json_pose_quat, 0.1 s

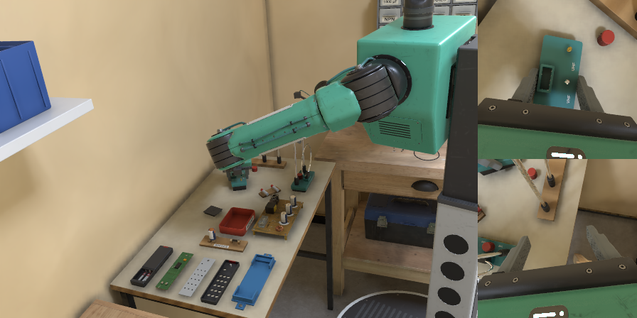R 569 -214 122, 45 32 -84, 58 -81 0, 88. L 693 46 29, 31 -35 -88, -75 -66 0, 58. Base. Camera -338 1208 887, 59 -67 -45, -78 -61 -11
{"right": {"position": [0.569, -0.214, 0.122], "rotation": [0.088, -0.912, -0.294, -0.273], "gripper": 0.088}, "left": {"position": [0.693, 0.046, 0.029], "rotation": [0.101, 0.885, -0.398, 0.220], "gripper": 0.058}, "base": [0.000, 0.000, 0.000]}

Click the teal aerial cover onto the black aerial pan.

{"right": {"position": [0.570, -0.214, 0.122]}, "left": {"position": [0.691, 0.046, 0.028], "rotation": [0.104, 0.882, -0.397, 0.233], "gripper": 0.048}}
